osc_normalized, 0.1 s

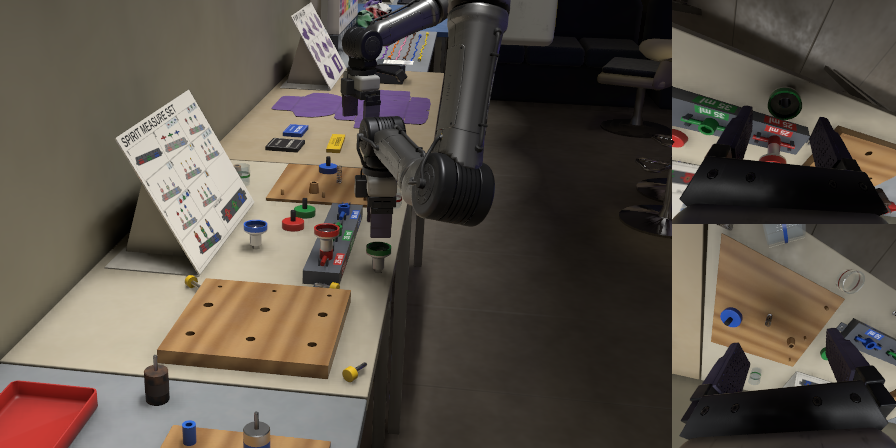R 296 -379 188, 0 0 -100, -58 81 0, 94. L 197 107 101, 0 0 -100, -19 98 0, 71. Base. Camera 56 1659 701, 13 -92 -36, -99 -15 2

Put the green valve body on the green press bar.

[0.000, 0.000, 0.000, 0.000, 0.000, 0.000, -1.00, -0.002, 0.001, -0.008, 0.000, 0.000, 0.000, -0.51, 0.000, 0.000, 0.000]
